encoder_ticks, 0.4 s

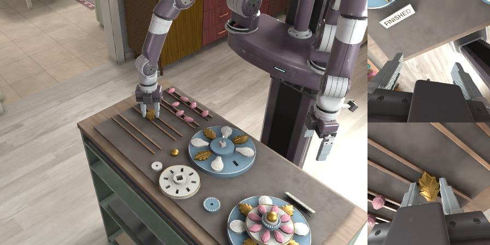R joints 11 49 35 72 0 25 -54, 476 -266 905, -1 0 -100, 69 -73 -1, 41. L joints 31 15 27 124 1 13 -67, 294 326 1041, 0 0 -100, -58 -81 0, 94. Torso joints 850. Base. Camera 1132 648 1834, -51 -56 -66, -74 67 0
2168,2601,2446,2868,2048,2331,1435,41,2399,2219,2361,3462,2058,2198,1283,94,850,0,0,2048

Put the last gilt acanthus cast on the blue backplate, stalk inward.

2168,2593,2445,2873,2047,2337,1436,36,2399,2219,2361,3462,2058,2197,1282,94,850,0,0,2048
